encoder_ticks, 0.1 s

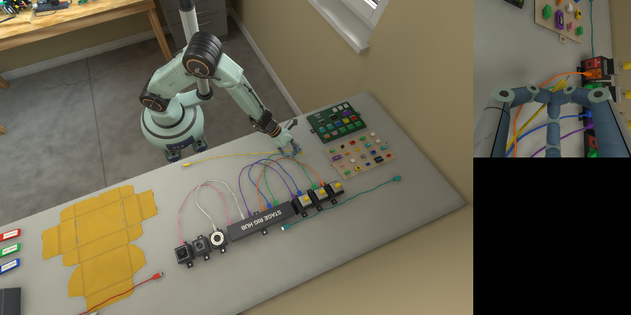R joints -52 35 115 25 -24 42, 385 489 81, 53 52 -67, 84 -45 32, 0, tips 0 -9 133, 5 3 130, -7 7 134. Torso joints 282. Base. Camera 742 89 1019, -42 13 -90, 38 92 -4
1452,2444,3351,2333,1776,2530,0,0,-9,133,5,3,130,-7,7,134,282,0,0,2048

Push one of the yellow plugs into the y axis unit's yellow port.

1442,2466,3306,2561,1751,2387,11,0,9,118,-13,-7,113,15,-9,111,282,0,0,2048
